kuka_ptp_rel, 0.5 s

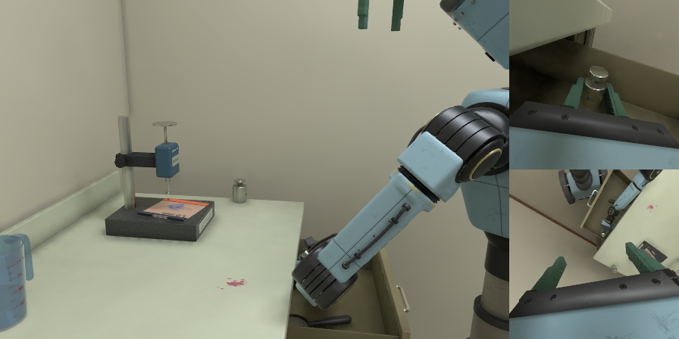R joints 151 -9 -116 41 155 -115 51, 356 34 696, 0 0 -100, 0 100 0, 110. L joints 29 30 -73 75 -89 -22 -44, 519 82 33, 82 -53 -21, -54 -84 -1, 37. Torso joints 348. Camera -324 891 619, 78 -57 -26, -59 -81 0

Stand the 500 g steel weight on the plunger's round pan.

R: PTP_REL {A1 -0.06, A2 -0.04, A3 -0.02, A4 -0.13, A5 -0.03, A6 -0.06, A7 -0.06}
L: PTP_REL {A1 -5.03, A2 6.47, A3 1.21, A4 16.94, A5 18.79, A6 -3.51, A7 -22.47}
L: GRIP(27.5)
